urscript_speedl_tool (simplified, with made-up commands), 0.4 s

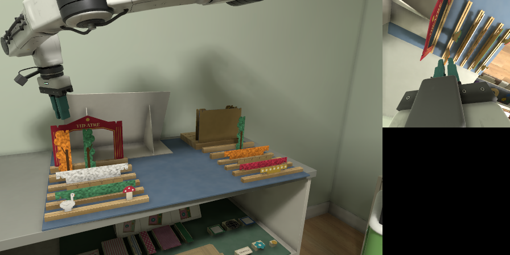R -403 198 846, 9 99 14, 87 -1 -50, 12. Base. Camera 427, 1 26 97, 100 -3 0

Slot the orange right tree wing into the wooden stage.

speedl(in_tool([-0.015, -0.003, 0.005, -0.01, 0.01, 0.05]), a=5)
rq_move(223)
set_base([0.000, 0.000, 0.000])
